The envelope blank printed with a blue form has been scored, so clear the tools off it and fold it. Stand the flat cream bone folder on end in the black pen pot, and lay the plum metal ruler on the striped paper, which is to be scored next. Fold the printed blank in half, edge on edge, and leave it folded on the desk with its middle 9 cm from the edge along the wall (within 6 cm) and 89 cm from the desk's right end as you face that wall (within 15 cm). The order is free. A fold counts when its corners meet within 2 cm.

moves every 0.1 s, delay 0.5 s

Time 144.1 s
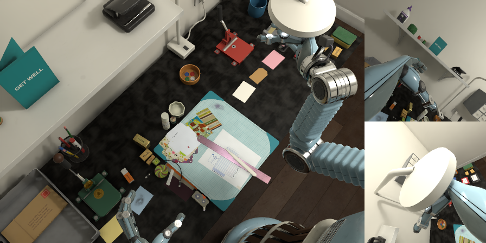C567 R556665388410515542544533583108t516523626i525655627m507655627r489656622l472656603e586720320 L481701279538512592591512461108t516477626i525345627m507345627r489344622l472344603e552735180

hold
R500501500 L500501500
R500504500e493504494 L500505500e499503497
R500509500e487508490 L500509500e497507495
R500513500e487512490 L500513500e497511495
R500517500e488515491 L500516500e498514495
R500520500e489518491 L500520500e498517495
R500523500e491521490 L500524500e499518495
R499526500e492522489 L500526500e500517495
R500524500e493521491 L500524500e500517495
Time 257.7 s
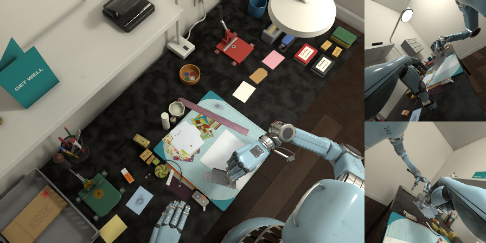C567 R538772317454583468431444453000t518579626i518594628m507568581r490565557l478562551e649784336 L492771274512592538470539413108t516477626i525345627m506345627r488345622l473347605e502726161

R475496545501515499500 L486494496504488500500e514514493
R473497543501514499500 L490496497503491500500e511509494
R471498542501514499500 L494498499502494500500e506505497
R469500542500514499500
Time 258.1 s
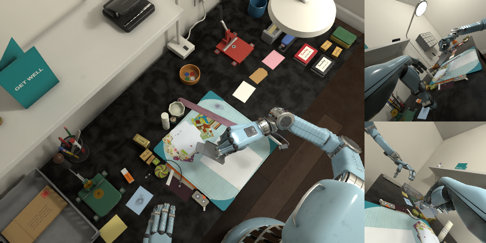C567 R530769339449584480422445470000t518580626i518594628m507568581r490565557l478562551e645781342 L483768272504589546492546412108t516477626i525345627m506345627r488345622l473347605e511734154

R468501541501514499500
R468501540501514499500 L500499500
R467502540501513499500
R466503539501514498500
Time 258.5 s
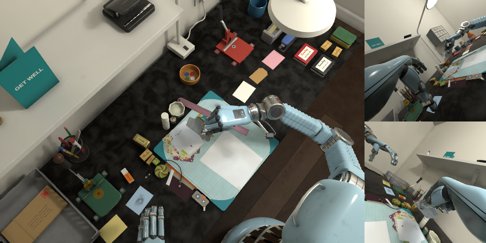C567 R518767359448585492416447487000t518580626i518594628m507568581r490565557l478562551e637778349 L478766271497587550505550414108t516477626i525345627m506345627r488345622l473347605e515738152

R464503537501514498500
R462503535501512499500
R459505532501511499500
R456507529501510499500
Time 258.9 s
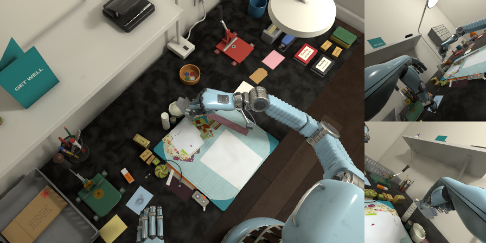C567 R503767378449586501414449504000t518580626i518594628m507568581r490565557l478562551e623776354 L478766271496587550505550414108t516477626i525345627m506345627r488345622l473346605e515739152

R456508525501508499500
R459510521501508499500
R466513516501507500500
R478518509501504500500
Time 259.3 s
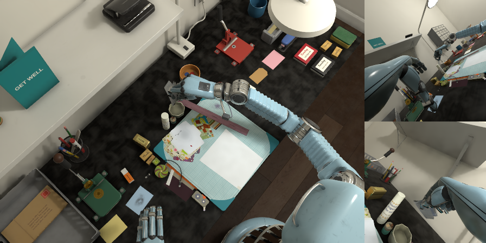C567 R487769395452587510415451520000t518580626i518594628m507568581r490565557l478562551e605773356 L478766271496587550505550414108t516477626i525345627m506345627r488345622l473346605e515738152

R488522505
R493523502
R496517501
R499508500
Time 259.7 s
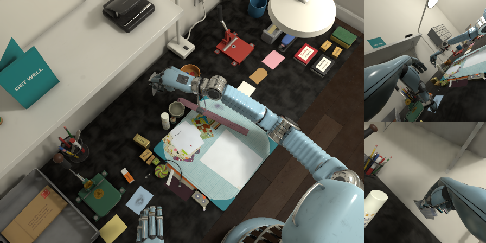C567 R469773405454588515417452529000t518580626i518594628m507568581r490565557l478562551e586767354 L478766271496587550505550414108t516477626i525345627m506345627r488345622l473346605e515738152

hold
hold
hold
R498506501
